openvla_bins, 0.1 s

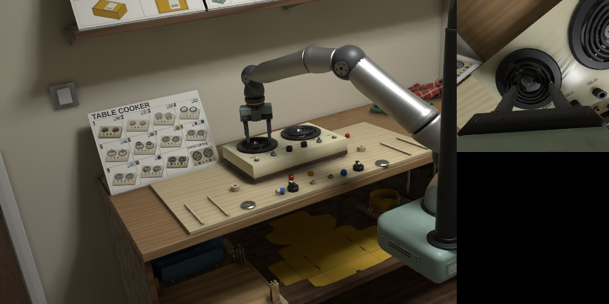R 108 -50 1684, 12 92 36, 99 -8 -11, 65. Base. Camera 690, -11 -93 -36

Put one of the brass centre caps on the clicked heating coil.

140 129 117 127 119 124 84 128 128 128
